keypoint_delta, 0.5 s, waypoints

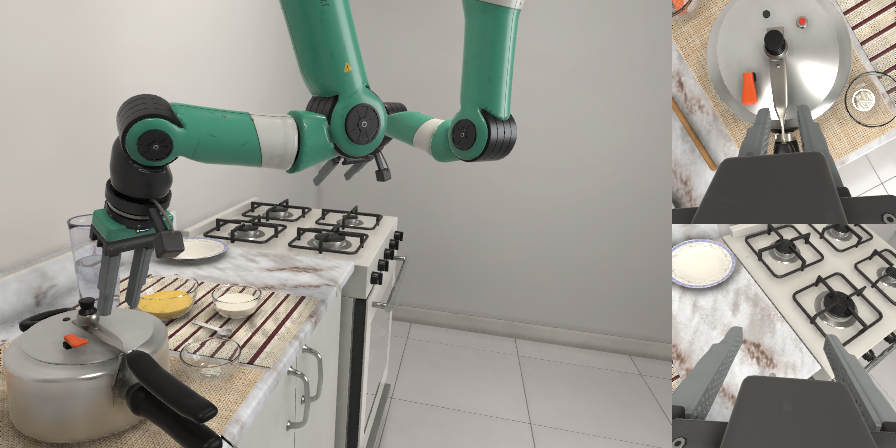R 3 201 1179, -43 62 65, 80 -7 60, 80. L -268 273 597, -31 92 25, 64 0 77, 26. Base. Camera 1353, 1 26 97, 100 -4 0

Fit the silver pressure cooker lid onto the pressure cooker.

R500500500 L542438499502499500501500500 B500500500
